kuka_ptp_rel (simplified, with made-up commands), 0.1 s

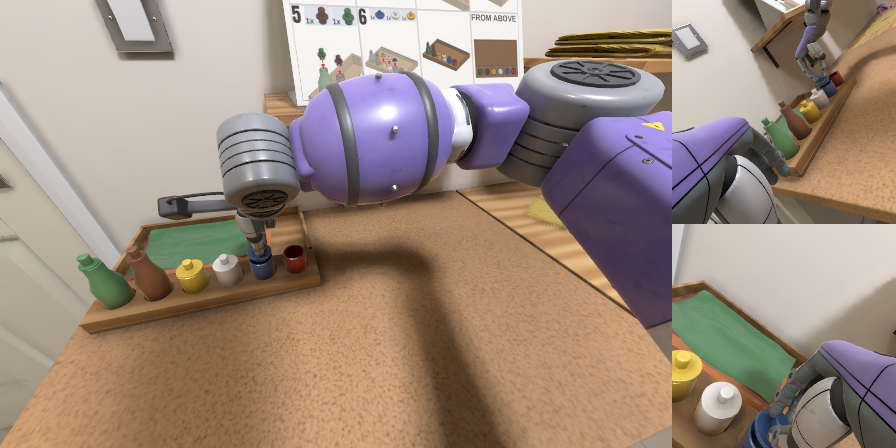R joints 142 26 -99 112 -119 77 -91, 554 13 98, 6 5 -100, 100 7 7, 6, tips 15 36 124, 24 57 125, 6 57 125, -10 43 56. L joints 126 110 -88 111 137 -53 -60, 414 389 98, 24 -24 -94, -66 67 -34, 51, tips 15 -14 124, 21 -80 125, 4 -80 125, -13 -81 122. Torso joints 253. Base. Head -17 36. Camera 214 -26 370, 77 -24 -59, -29 -96 0

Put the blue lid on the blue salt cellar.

R: PTP_REL {A1 -0.05, A2 -0.24, A3 0.06, A4 -0.49, A5 0.52, A6 0.07, A7 -0.38}
R: GRIP(0.0)
L: GRIP(51.1)
